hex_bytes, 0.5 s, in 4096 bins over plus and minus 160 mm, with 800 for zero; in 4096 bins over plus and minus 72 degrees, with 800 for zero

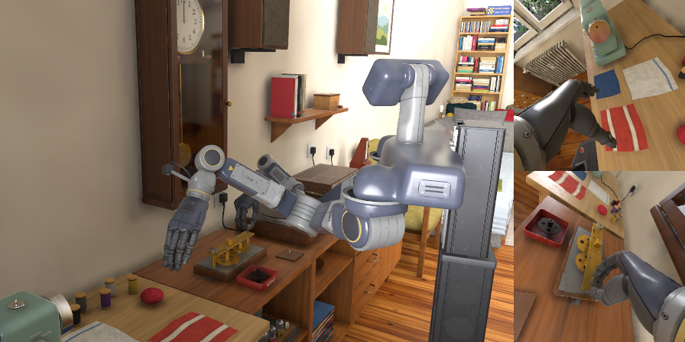R -21 594 1596, 0 100 0, -73 0 -69, 19, tips 15 29 124, 24 63 125, 7 64 125, -10 43 56, -22 42 51. L -179 461 1046, -7 99 14, 32 -11 94, 96, tips 15 12 123, 21 -106 124, 4 -106 125, -13 -107 122, -28 -104 102. Base. Camera 709, 0 24 97, 100 -2 0

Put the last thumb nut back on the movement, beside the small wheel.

7FE80C838800800800F5B800800800800800800800800800800800800800800800800800800800800800000800800800800800800800800800800800800800800800800800800
